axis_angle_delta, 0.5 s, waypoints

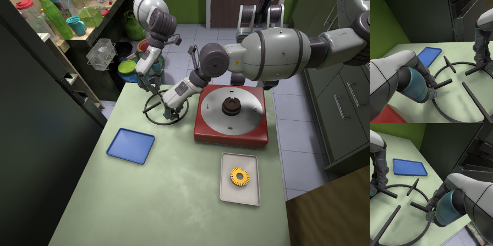R 607 -521 53, 17 8 -98, 69 -72 6, 3, tips 21 44 154, 30 67 156, 5 67 155. L 723 -407 54, -9 -18 -98, -69 72 -7, 3, tips 21 -44 154, 30 -67 156, 6 -68 154. Camera 1120 -258 602, -53 -16 -84, -15 98 -9

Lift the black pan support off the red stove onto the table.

right position: -0.1 0.1 -0.4; rotation: -0.94 -0.31 -0.16 0.1; gripper: 1.8; thumb: 0.0 -0.7 -0.1; index: 0.0 1.2 -0.2; middle: 0.0 1.0 -0.1
left position: 0.0 0.0 -0.4; rotation: -0.80 -0.12 -0.59 0.1; gripper: 1.9; thumb: 0.0 0.8 -0.1; index: 0.0 -1.3 0.0; middle: 0.0 -0.9 0.0
